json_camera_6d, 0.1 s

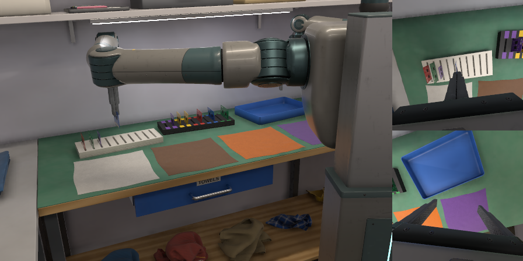R 430 -186 1562, 4 94 34, 100 -3 -5, 128. L -306 -71 1396, 4 94 34, 91 -18 38, 0. Base. Camera 534, -4 -94 -34
{"right": {"position": [0.430, -0.186, 1.562], "rotation": [0.037, -0.341, 0.939, 0.998, -0.026, -0.049], "gripper": 0.128}, "left": {"position": [-0.306, -0.071, 1.396], "rotation": [-0.418, -0.296, 0.859, 0.908, -0.177, 0.381], "gripper": 0.000}, "base": [0.000, 0.000, 0.000]}

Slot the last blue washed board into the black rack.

{"right": {"position": [0.430, -0.186, 1.562], "rotation": [0.036, -0.341, 0.939, 0.999, -0.024, -0.048], "gripper": 0.128}, "left": {"position": [-0.256, -0.084, 1.424], "rotation": [-0.402, -0.298, 0.866, 0.915, -0.172, 0.365], "gripper": 0.000}, "base": [0.000, 0.000, 0.000]}
